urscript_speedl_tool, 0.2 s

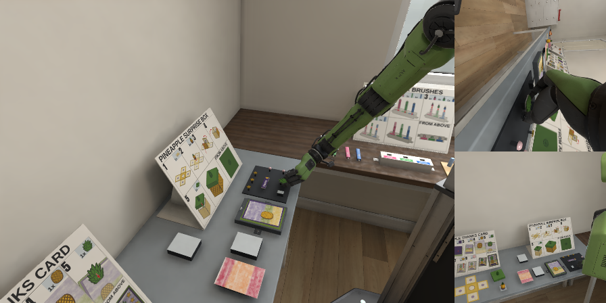R 228 702 887, -73 64 24, -33 -3 -94, 21, tips 15 22 125, 15 73 126, 6 43 74, -10 40 66. Camera 728, -1 53 85, 100 2 0

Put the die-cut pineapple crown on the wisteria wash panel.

speedl(in_tool([0.000, 0.000, 0.000, 0.00, 0.00, 0.00]), a=5)
rq_move(206)
set_thumb([0.000, 0.006, 0.001])
set_index([0.000, -0.006, 0.001])
set_middle([0.000, 0.000, -0.013])
set_ring([0.000, 0.000, -0.010])
